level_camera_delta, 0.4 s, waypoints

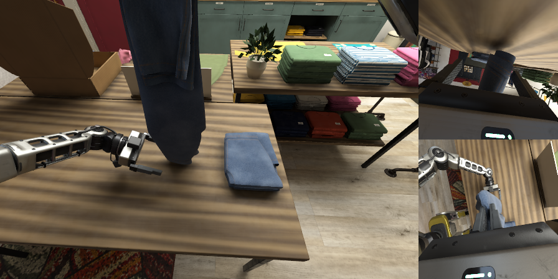R -85 27 332, -50 87 2, 5 0 100, 9. L -160 477 342, 91 41 -5, 5 0 100, 110. Base. Head 0 49. Camera 1342, 0 75 66, 100 0 0

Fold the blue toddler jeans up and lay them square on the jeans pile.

R500499500500500500497 L534505499500500500500 E501500
